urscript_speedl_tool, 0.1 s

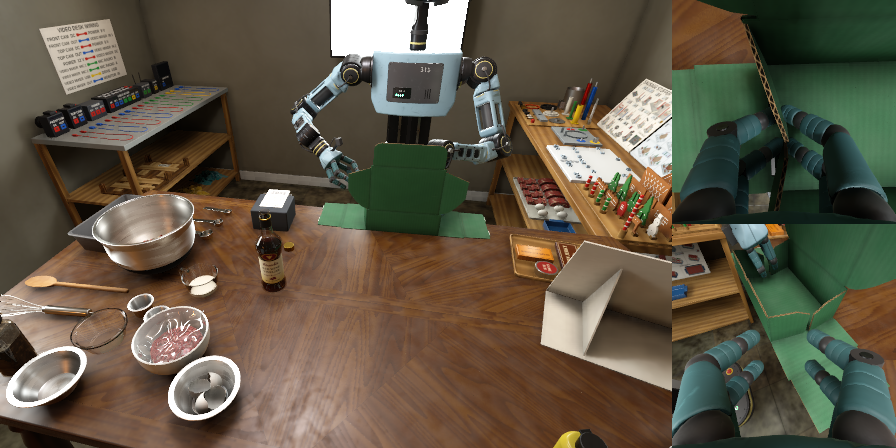R 46 592 1146, 68 56 -48, -56 -2 -83, 46, tips 19 -31 131, 19 30 131, -19 31 131, -19 -31 131. L 313 669 1015, -7 94 -34, -98 0 20, 0, tips 20 3 129, 19 -9 129, -19 -6 128, -19 6 128. Base. Camera 1581, -1 56 83, 100 1 0

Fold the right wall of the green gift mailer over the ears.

speedl(in_tool([-0.015, 0.013, -0.020, -0.06, 0.01, 0.07]), a=5) # right
rq_move(149) # right
set_thumb([0.000, 0.000, 0.000]) # right
set_index([0.000, 0.000, 0.000]) # right
set_middle([0.000, 0.000, 0.000]) # right
set_ring([0.000, 0.000, 0.000]) # right
speedl(in_tool([0.000, 0.000, 0.000, 0.00, 0.00, 0.00]), a=5) # left
rq_move(255) # left
set_thumb([0.000, 0.000, 0.000]) # left
set_index([0.000, 0.000, 0.000]) # left
set_middle([0.000, 0.000, 0.000]) # left
set_ring([0.000, 0.000, 0.000]) # left
set_base([0.000, 0.000, 0.00])
